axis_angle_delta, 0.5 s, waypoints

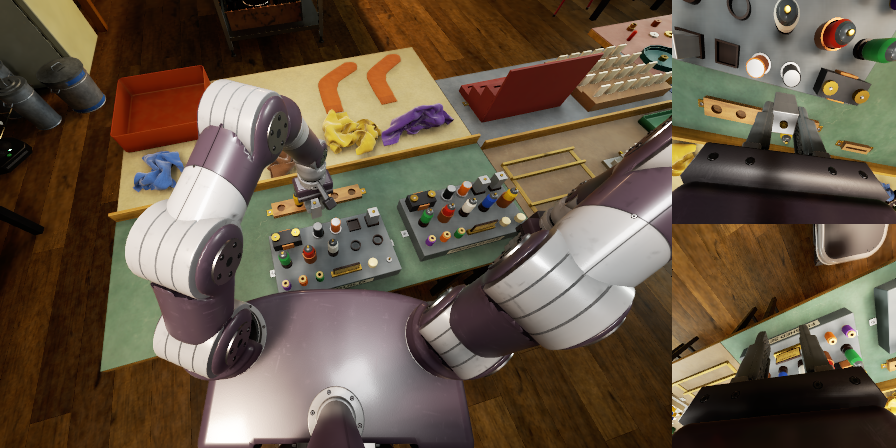R 269 -451 231, 1 -1 -100, -1 100 -1, 41. L 433 60 173, 0 2 -100, -34 94 1, 30. Base. Head 0 62. Camera 6 -2 866, 47 0 -88, 0 -100 0

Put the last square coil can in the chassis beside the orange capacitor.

right position: 0.0 0.0 0.0
left position: -0.4 -10.0 -1.0; rotation: -0.11 0.05 -0.99 3.5; gripper: 2.0
base: 0.0 0.0 0.0
head: -0.1 0.0
